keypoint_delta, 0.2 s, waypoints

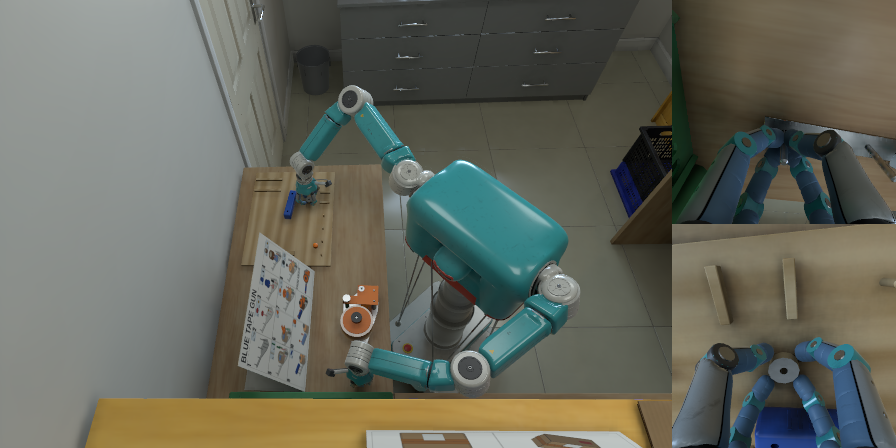R -184 1455 1081, 1 100 0, -79 1 -62, 29, tips 0 -21 123, 22 0 123, 0 21 123, -22 0 123. L 0 1451 382, 0 100 0, -79 0 61, 1, tips 0 8 123, 8 0 123, 0 -6 123, -6 0 123. Camera 1476, -4 83 55, 100 5 0

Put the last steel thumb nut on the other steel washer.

R500500500493500494507500505t500505500i494500500m500495500r504500500 L500500500503500497496500503t500489494i484496490m497512493r512497493
